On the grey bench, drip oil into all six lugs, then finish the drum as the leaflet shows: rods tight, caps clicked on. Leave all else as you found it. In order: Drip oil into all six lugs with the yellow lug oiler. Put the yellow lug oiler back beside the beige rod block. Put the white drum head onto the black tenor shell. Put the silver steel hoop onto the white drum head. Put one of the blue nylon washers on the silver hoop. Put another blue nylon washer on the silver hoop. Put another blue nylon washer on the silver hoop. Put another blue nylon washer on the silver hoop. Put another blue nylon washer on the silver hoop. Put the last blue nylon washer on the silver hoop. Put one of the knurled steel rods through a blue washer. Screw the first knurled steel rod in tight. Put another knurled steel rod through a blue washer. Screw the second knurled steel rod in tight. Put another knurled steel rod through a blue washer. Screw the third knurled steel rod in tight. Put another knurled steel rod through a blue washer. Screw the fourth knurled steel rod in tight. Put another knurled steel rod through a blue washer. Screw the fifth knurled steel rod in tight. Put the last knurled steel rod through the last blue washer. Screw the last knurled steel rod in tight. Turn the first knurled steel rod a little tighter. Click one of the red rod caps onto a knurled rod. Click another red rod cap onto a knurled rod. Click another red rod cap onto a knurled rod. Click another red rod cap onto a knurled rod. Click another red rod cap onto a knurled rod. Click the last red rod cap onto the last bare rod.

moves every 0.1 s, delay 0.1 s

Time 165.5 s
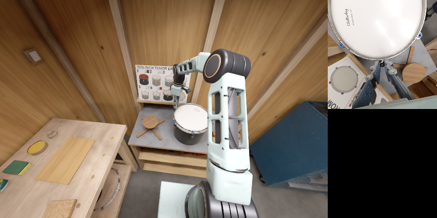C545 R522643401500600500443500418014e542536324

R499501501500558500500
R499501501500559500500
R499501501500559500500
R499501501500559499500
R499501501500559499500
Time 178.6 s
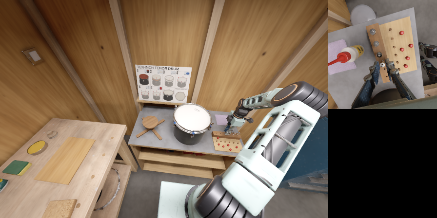C546 R621681368500600500488500401021e596553308

hold
hold
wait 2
R500491500
R499479500500499500500
R498463500500495500500
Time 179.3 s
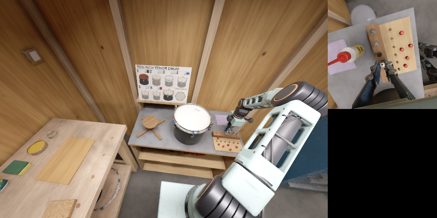C546 R621680368500600500488500401015e596553307

R494451498500490500500
R481447494500484501500
R469449490500480501500
R462452488499477500500
R459454487499477500500
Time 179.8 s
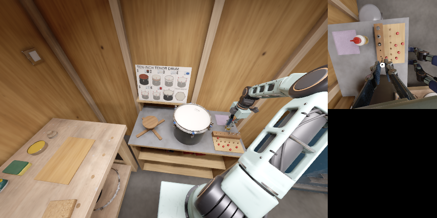C546 R614656366501600501511501401015e590535298

R459455488499477501500
R459454487499477501500
R459455487499477501500
R457457487499477501500
R453468486499477501500
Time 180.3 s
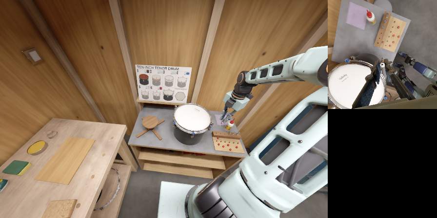C546 R592631359502600501551500414015e576517284

R448482485499477501500
R443497483499476501500
R441506483499477501500
R442510483499478501500
R448509484499480501500
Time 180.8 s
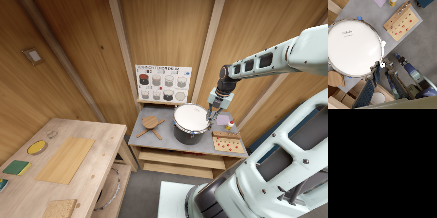C546 R563623350502600500583499444015e561508275

R462510488500484501500
R478509494500490501500
R490506498
R497502500500499501500
hold
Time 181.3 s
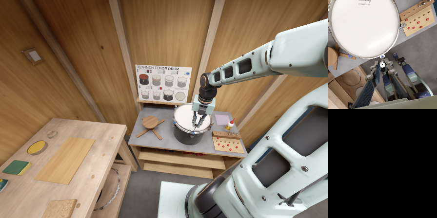C546 R546628345501600500594499466015e556507275

hold
R501505499
R501510499
R500511499
R500509499
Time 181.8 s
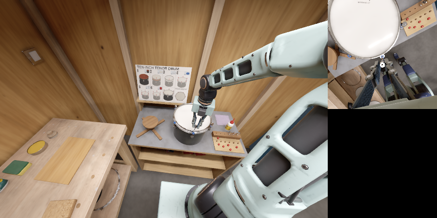C546 R546630344501600500594499466015e557507276

R500507499
R500506500
R501503501
R501502502
R501502501
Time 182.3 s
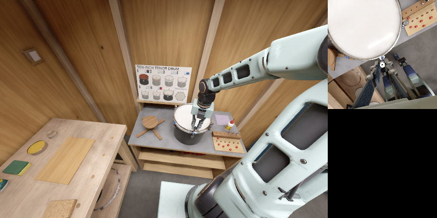C546 R546634344501600500594499466015e559508278

R500504500
R500503500
hold
hold
hold
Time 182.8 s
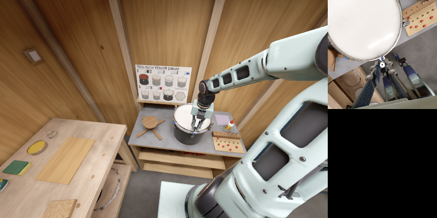C546 R547635345501600500594499466015e560509279

R500506500
R500512500
R500515500
R500514500
R500511500
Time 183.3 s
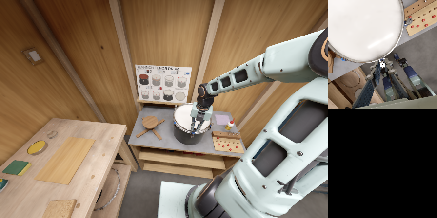C546 R547640345501600500594499466015e562510282

R500508500500504500500
R500504500500524500500
R500502500500546500500
R500502500500557500500
R500502500500560500500
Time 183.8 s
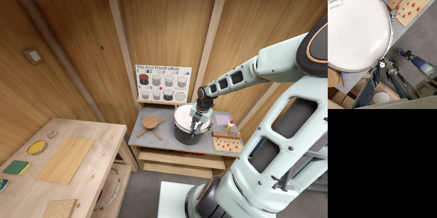C545 R547643345500600500577500436015e560511285

R500502500500559500500
R499502500500560500500
R499502500500559500500
R499502500500560500500
R499502500500560500500
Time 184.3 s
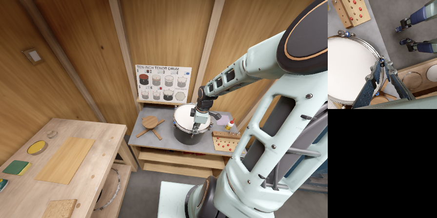C545 R547643345500600501468501405015e552509285

R500502500500560500500
R500502500500560500500
R499502500500560500500
R499502500500560500500
R499502500500559500500
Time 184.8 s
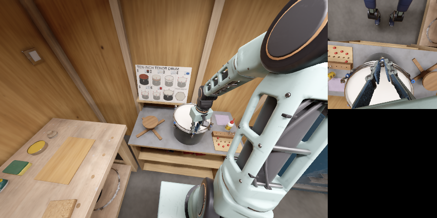C545 R546643345500600501401500487015e546508286

R500502500500559500500
R500502500500559501500e496500503
R500502500500559500500
R500502501500559500500
R500502501500560500500
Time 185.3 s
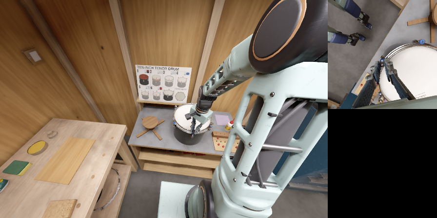C545 R546643345500600500443500582015e542508286

R500502500500560500500
R500502500500559500500
R500502500500560500500
R500502500500560500500
R500502500500559500500
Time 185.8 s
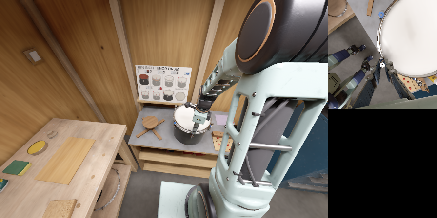C545 R546643345500600500548500588015e537508287

R500502500500559500500
R500502500500555500500
R500502500500535500500
hold
hold
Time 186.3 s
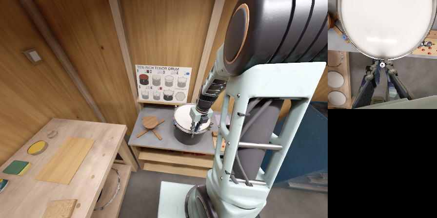C545 R546643345500600500598500522015e532508288

hold
R500502500500501500510
R500502500500501500508
hold
hold
R499500500500486500500
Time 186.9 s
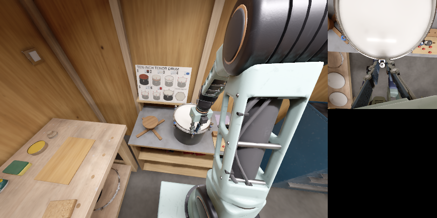C546 R546644345500600500598500521023e532509288

R499500500500463500500
R500499500500447500500
R500499500500442500500
R500499500500441500500
R500500500500441500500
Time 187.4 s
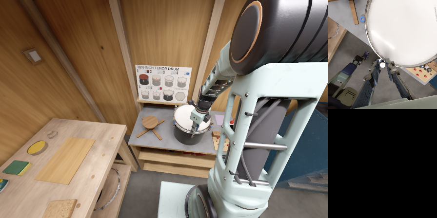C546 R546643345500600500562500578023e535508288

R500500500500442500500
R500500500500442500500
R500500500500441500500
R500500500500442500500
R500499500499441500500
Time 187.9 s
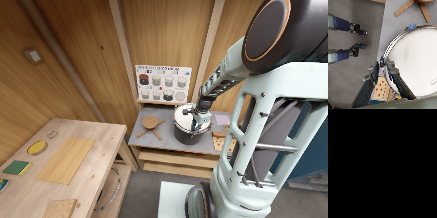C546 R546643345500600501459500591023e539508287

R500499500499442500500e513501498
R500500500500441501500
R501500500500442501500
R500500500500442500500
R500500500500442500500
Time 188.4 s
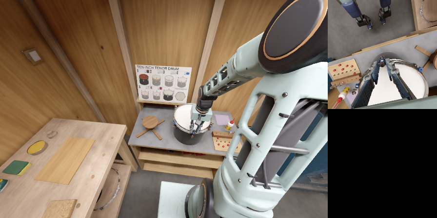C546 R546643345500600500400500504023e545508286

R500500500500441500500
R500500500500442500500
R500500500500441500500
R500499500500441500500
R500499500500441500500
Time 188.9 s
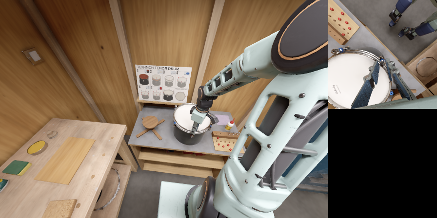C546 R546643345500600500450500413023e551509285

R500500500500441500500
R500500500500441500500
R500500500500441500500
R500500500500441500500
R500500500500441500500
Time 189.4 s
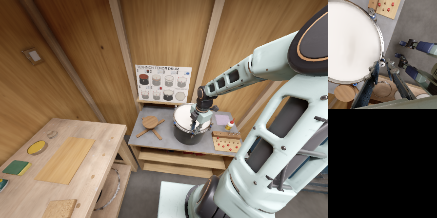C546 R546642345501600500555500417023e557510285

R500500500500454500485
R500500500500478500500
hold
hold
hold
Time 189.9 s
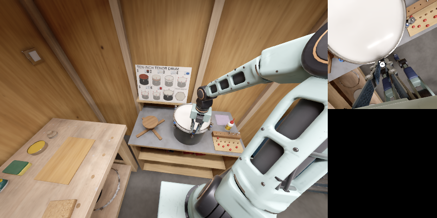C546 R547642345501600500594499467015e562511284

hold
R500500500500514501500
R500500500500537501500
R499500500500553500500
R499500500500558499500
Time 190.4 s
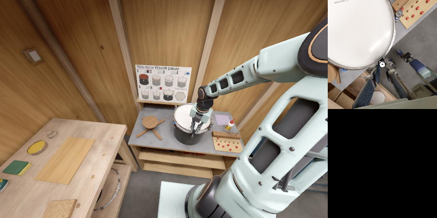C546 R547642345500600500576500435015e560511284

R500500500500559500500
R500500500500559500500
R500500500500559500500
R500500500500558500500
R500500500499559500500
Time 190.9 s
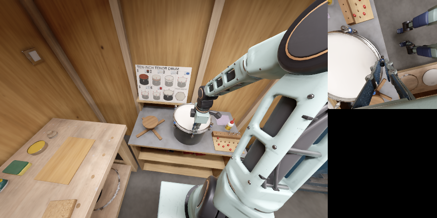C546 R547642345500600500488500401015e552509285

R500500500499558500500
R500500500500558500500
R500500500500559500500
R500500500500560500500
R500500500500559500500
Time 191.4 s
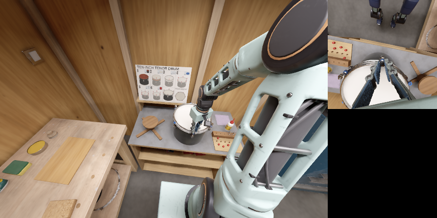C546 R547642345500600500406500466015e546508285

R500500500500559500500
R499500500500559500500
R499500500500558500500e495500501
R499500500500558500500
R500500500500558500500
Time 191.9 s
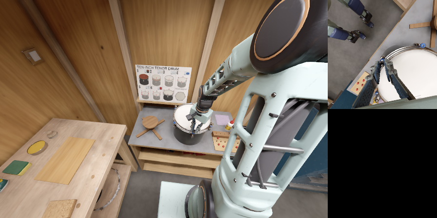C546 R546643345500600500435500576015e542508286

R500500500500559500500
R500500500500558500500
R499500500500559500500
R499500500500559500500
R499500500500559500500
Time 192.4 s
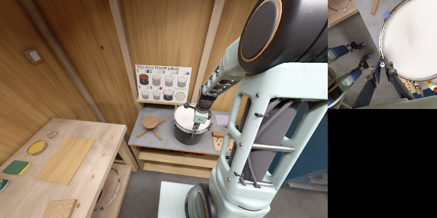C546 R546643345500600500528500596015e537508286

R500500500500558500500
R500500500500558500500
R500500500500546500500
R500500500500523500500
hold
